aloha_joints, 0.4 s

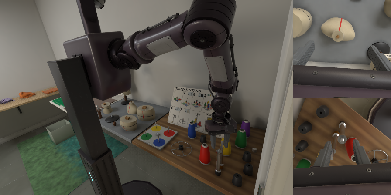R joints 34 106 -79 113 -45 -3 56, 242 -497 176, 0 0 -100, -66 75 0, 42. L joints 119 70 -132 98 -74 7 115, 446 422 292, 0 0 -100, 0 100 0, 110. Torso joints 870. Base. Camera -304 -656 645, 64 67 -37, 68 -72 -14
[2.069, 1.222, -2.312, 1.703, -1.283, 0.127, 2.009, 1.00, 0.599, 1.844, -1.381, 1.974, -0.777, -0.060, 0.984, 0.38, 0.870, 0.000, 0.000, 0.000]

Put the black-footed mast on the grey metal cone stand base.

[2.069, 1.222, -2.312, 1.703, -1.283, 0.127, 2.009, 1.00, 0.545, 1.718, -1.436, 1.859, -0.676, -0.099, 0.957, 0.38, 0.870, 0.000, 0.000, 0.000]
